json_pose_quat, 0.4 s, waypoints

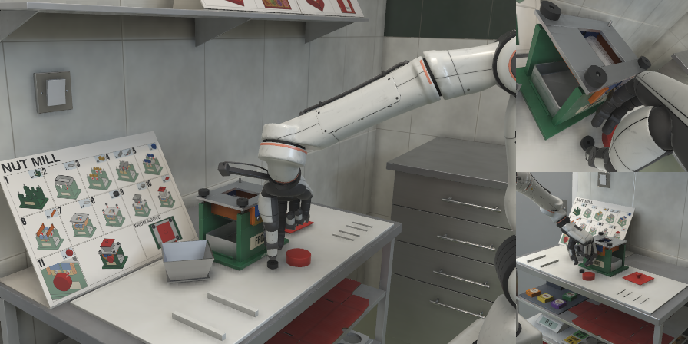R 550 138 65, 1 0 -100, 65 -76 1, 31, tips 21 40 177, 34 92 178, 9 92 178, -14 57 94, -31 56 84. Base. Camera -190 907 530, 69 -67 -27, -69 -72 2
{"arm": {"position": [0.550, 0.138, 0.065], "rotation": [0.003, 0.938, 0.345, 0.005], "gripper": 0.031, "thumb": [0.021, 0.040, 0.177], "index": [0.034, 0.092, 0.178], "middle": [0.009, 0.092, 0.178], "ring": [-0.014, 0.057, 0.094], "little": [-0.031, 0.056, 0.084]}, "base": [0.000, 0.000, 0.000]}

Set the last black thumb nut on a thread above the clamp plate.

{"arm": {"position": [0.551, 0.138, 0.028], "rotation": [0.007, 0.939, 0.345, 0.006], "gripper": 0.032, "index": [0.034, 0.093, 0.178], "little": [-0.030, 0.056, 0.084]}}
